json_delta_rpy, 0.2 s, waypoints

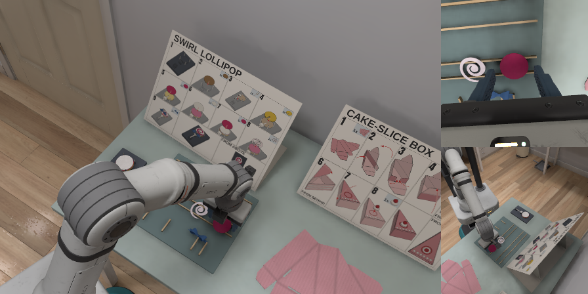R 502 -15 40, 0 0 -100, 31 -95 0, 61. Camera 150 -272 1053, 41 36 -84, 75 -65 9

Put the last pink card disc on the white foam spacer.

{"arm": {"position": {"x": 0.2, "y": 1.0, "z": -9.2}}}
